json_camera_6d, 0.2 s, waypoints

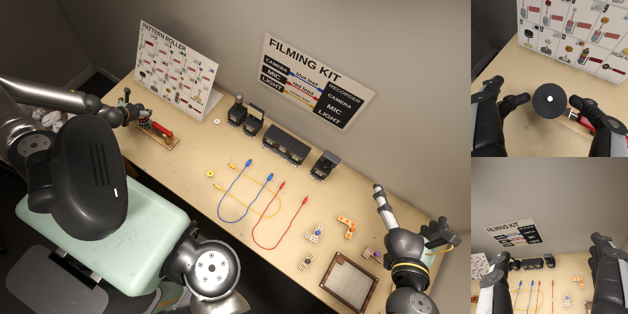R 378 115 641, 38 -60 70, 84 54 2, 126, tips 0 -75 145, 23 74 147, 0 74 147, -23 74 147. L -413 -205 1234, 8 -29 95, 97 23 -1, 60, tips 0 40 139, 23 -79 144, 0 -38 139, -23 -79 144. Base. Camera 1217, 4 -39 -92
{"right": {"position": [0.378, 0.115, 0.641], "rotation": [0.394, -0.582, -0.711, 0.839, 0.544, 0.020], "gripper": 0.126, "thumb": [0.000, -0.075, 0.145], "index": [0.023, 0.074, 0.147], "middle": [0.000, 0.074, 0.147], "ring": [-0.023, 0.074, 0.147]}, "left": {"position": [-0.413, -0.205, 1.234], "rotation": [0.214, -0.930, -0.298, 0.974, 0.227, -0.008], "gripper": 0.060, "thumb": [0.000, 0.040, 0.139], "index": [0.023, -0.079, 0.144], "middle": [0.000, -0.038, 0.139], "ring": [-0.023, -0.079, 0.144]}, "base": [0.000, 0.000, 0.000]}

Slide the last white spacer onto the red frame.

{"right": {"position": [0.378, 0.115, 0.641], "rotation": [0.394, -0.582, -0.712, 0.839, 0.544, 0.020], "gripper": 0.126, "thumb": [0.000, -0.075, 0.145], "index": [0.023, 0.074, 0.147], "middle": [0.000, 0.074, 0.147], "ring": [-0.023, 0.074, 0.147]}, "left": {"position": [-0.413, -0.205, 1.234], "rotation": [0.214, -0.930, -0.299, 0.974, 0.227, -0.008], "gripper": 0.067, "thumb": [0.000, 0.043, 0.142], "index": [0.023, -0.096, 0.134], "middle": [0.000, -0.041, 0.144], "ring": [-0.023, -0.096, 0.134]}, "base": [0.000, 0.000, 0.000]}
